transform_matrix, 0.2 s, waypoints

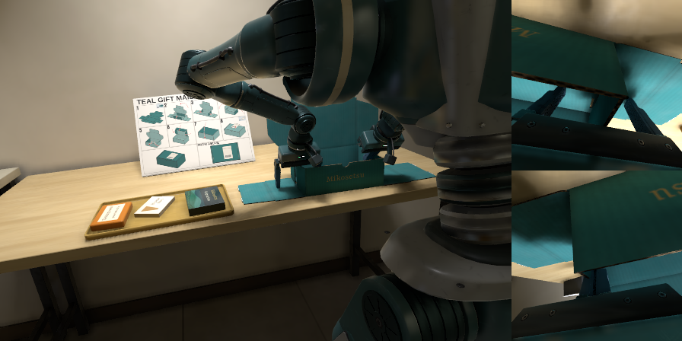R 475 -121 60, 69 -3 -73, 5 100 1, 2. L 478 109 17, 32 -2 -95, 4 100 0, 106. Base. Camera -396 394 380, 93 -17 -33, -21 -97 -8
right matrix: -0.725 0.048 0.687 0.475 0.042 0.999 -0.026 -0.121 -0.688 0.010 -0.726 0.060; gripper: 0.002
left matrix: -0.945 0.045 0.325 0.478 0.041 0.999 -0.017 0.109 -0.325 -0.002 -0.946 0.017; gripper: 0.106
base: 0.000 0.000 0.000

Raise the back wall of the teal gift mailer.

right matrix: -0.746 0.050 0.664 0.469 0.046 0.999 -0.024 -0.121 -0.664 0.012 -0.747 0.046; gripper: 0.000
left matrix: -0.942 0.037 0.332 0.478 0.031 0.999 -0.022 0.109 -0.333 -0.010 -0.943 0.008
